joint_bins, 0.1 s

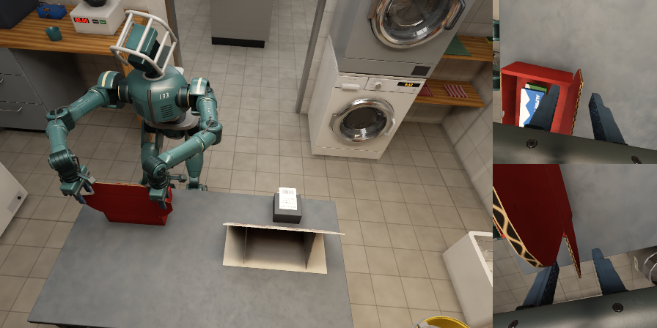R joints 101 17 -85 51 -86 103 -54, 597 -151 202, 0 1 -100, 100 -3 -1, 44. L joints 101 18 -85 53 -87 103 -55, 596 156 201, 0 0 -100, 100 -1 0, 39. Torso joints 289. Base. Camera 1214 465 1194, -64 -1 -76, -6 100 4

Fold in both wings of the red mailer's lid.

128 128 128 129 128 128 128 10 128 128 128 128 128 128 128 10 128 128 128 128
